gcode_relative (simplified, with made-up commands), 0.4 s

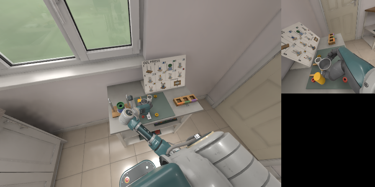R 470 -236 127, 71 -34 -61, -45 -90 -1, 43, tips 15 18 124, 24 77 125, 6 76 125, -10 42 56, -22 42 51. Base. Head -26 51. Camera 120 -36 736, 56 -28 -78, -44 -90 0

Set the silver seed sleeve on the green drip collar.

G91 G1 X13.8 Y91.1 Z21.1 A-0.2 B-0.3 C3.9 S28.4
